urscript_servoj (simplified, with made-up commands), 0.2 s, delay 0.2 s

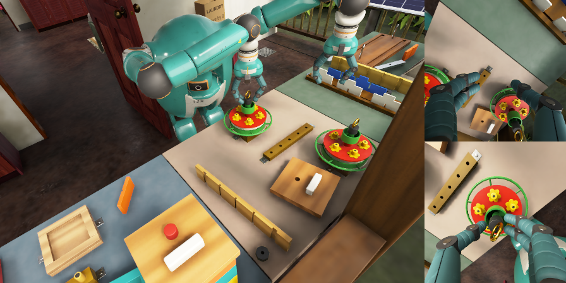R joints 128 34 -65 102 105 -100 -141, 394 53 149, 2 0 -100, -51 -86 -1, 29, tips 0 -23 145, 12 23 147, -12 22 147. L joints 144 82 -100 94 -64 97 83, 507 300 192, -3 1 -100, 71 70 -2, 53, tips 0 36 145, 12 -35 147, -12 -35 147. Torso joints 379. Base. Camera 996 -331 654, -67 25 -70, 44 89 -10
right: servoj([2.2308, 0.6012, -1.1382, 1.7723, 1.8304, -1.7392, -2.4673])
right: rq_move(196)
right: set_thumb([0.000, -0.023, 0.145])
right: set_index([0.012, 0.023, 0.147])
right: set_middle([-0.012, 0.022, 0.147])
left: servoj([2.5128, 1.4387, -1.7496, 1.6354, -1.1205, 1.6888, 1.4531])
left: rq_move(147)
left: set_thumb([0.000, 0.036, 0.145])
left: set_index([0.012, -0.035, 0.147])
left: set_middle([-0.012, -0.035, 0.147])
set_torso([0.379])
set_base([0.000, 0.000, 0.0000])

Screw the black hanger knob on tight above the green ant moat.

right: servoj([2.1988, 0.5849, -1.0978, 1.7764, 1.8027, -1.7738, -2.8394])
right: rq_move(197)
right: set_thumb([0.000, -0.024, 0.145])
left: servoj([2.5129, 1.4389, -1.7497, 1.6364, -1.1206, 1.6884, 1.4533])
left: rq_move(146)
